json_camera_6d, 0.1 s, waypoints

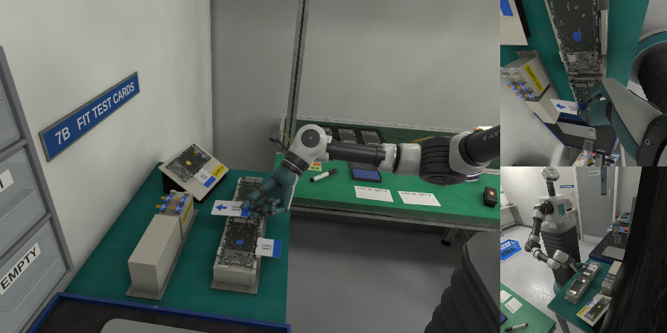R -10 97 783, -79 40 -46, 7 81 58, 0, tips 15 41 124, 24 52 125, 5 52 125, -10 43 56, -22 42 51. Base. Camera 594, 4 -86 -51
{"arm": {"position": [-0.010, 0.097, 0.783], "rotation": [-0.608, -0.425, 0.671, 0.073, 0.811, 0.581], "gripper": 0.000, "thumb": [0.015, 0.041, 0.124], "index": [0.024, 0.052, 0.125], "middle": [0.005, 0.052, 0.125], "ring": [-0.010, 0.043, 0.056], "little": [-0.022, 0.042, 0.051]}, "base": [0.000, 0.000, 0.000]}

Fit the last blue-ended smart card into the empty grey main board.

{"arm": {"position": [0.072, 0.066, 0.850], "rotation": [-0.612, -0.426, 0.666, 0.075, 0.808, 0.585], "gripper": 0.000, "thumb": [0.017, 0.056, 0.118], "index": [0.022, 0.045, 0.123], "middle": [0.005, 0.044, 0.121], "ring": [-0.010, 0.042, 0.057], "little": [-0.021, 0.041, 0.052]}, "base": [0.000, 0.001, 0.000]}
